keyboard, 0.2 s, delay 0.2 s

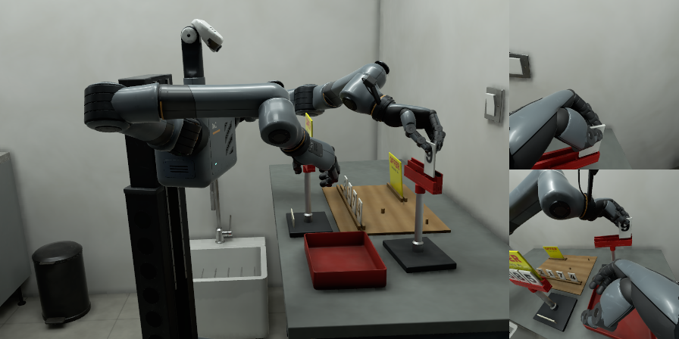R 118 298 1088, -13 70 70, 99 15 3, 40, tips 17 18 124, 26 75 125, 6 75 124, -15 75 121. L 378 241 1040, 15 67 -73, -99 13 -8, 0, tips 17 -38 123, 24 -54 124, 6 -53 124, -13 -51 121. Base. Camera 1384, -1 26 97, 100 5 0

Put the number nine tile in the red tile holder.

R> x1 L> d1 f4
